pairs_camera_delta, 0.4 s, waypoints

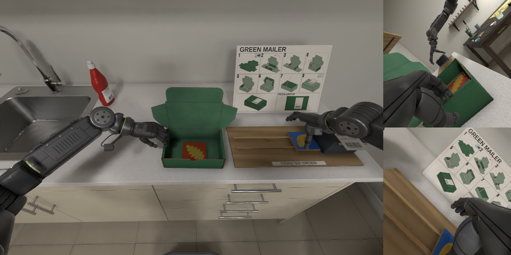R 383 20 582, -1 64 77, -9 -77 63, 81, tips 13 -23 96, 18 101 96, 3 102 97, -11 102 95, -24 99 77. L -115 62 580, 38 57 72, -92 26 28, 28, tips 12 -19 105, 18 -59 106, 3 -59 105, -10 -60 102, -23 -62 92. Base. Head 0 48. Camera 1449, 0 -67 -74

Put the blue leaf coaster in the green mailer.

R: position x=+63 y=-1 z=+36 rotation rx=-0.1 ry=+3.0 rz=+2.6 thumb thumb_x=+0 thumb_y=+0 thumb_z=+0 index index_x=+0 index_y=+0 index_z=+0 middle middle_x=+0 middle_y=+0 middle_z=+0 little little_x=+0 little_y=+0 little_z=+0 | L: position x=+0 y=+3 z=+4 rotation rx=-0.3 ry=-0.3 rz=+0.3 grip=-1 index index_x=-1 index_y=+0 index_z=-1 middle middle_x=+0 middle_y=+3 middle_z=+0 ring ring_x=+0 ring_y=+0 ring_z=+0 little little_x=+0 little_y=-1 little_z=+0 | base forward=+0 left=+0 turn_left=+0.0
